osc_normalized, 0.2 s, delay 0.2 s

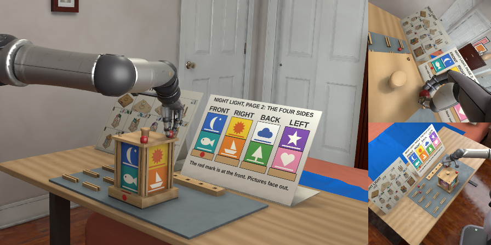R 454 -435 205, 1 0 -100, 100 -1 1, 14, tips 12 24 104, 20 50 105, 5 52 105, -8 36 47. Base. Camera -929 -908 526, 94 29 -20, 30 -95 4

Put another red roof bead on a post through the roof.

[0.003, 0.002, 0.010, 0.000, 0.000, 0.000, 0.66, -0.007, -0.055, 0.013, 0.004, 0.027, 0.006, 0.000, 0.036, 0.013, 0.000, 0.000, 0.000, 0.000, 0.000, 0.000]
